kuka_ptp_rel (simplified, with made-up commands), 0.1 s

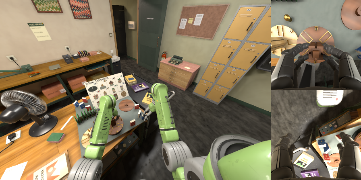R joints 7 -23 94 48 105 165 7, 468 -248 210, 0 0 -100, 0 100 0, 126, tips 18 -74 147, 18 74 147, -18 74 147, -18 -74 147. L joints -20 -9 75 48 125 131 -102, 540 64 168, 20 6 -98, 31 -95 0, 33, tips 18 24 146, 18 -25 146, -18 -25 146, -18 24 146. Torso joints 841. Base. Head -14 40. Camera 115 -21 798, 74 -18 -64, -24 -97 0

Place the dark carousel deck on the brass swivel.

R: PTP_REL {A1 -0.01, A2 0.07, A3 -0.02, A4 -0.06, A5 -0.01, A6 0.00, A7 0.01}
L: PTP_REL {A1 0.01, A2 0.12, A3 -0.13, A4 -0.05, A5 0.06, A6 -0.09, A7 0.06}
L: GRIP(34.1)
L: SET_index({index_x 0.0, index_y -1.0, index_z -0.2})
L: SET_middle({middle_x 0.0, middle_y -1.0, middle_z -0.2})
L: SET_ring({ring_x 0.0, ring_y 1.1, ring_z -0.2})
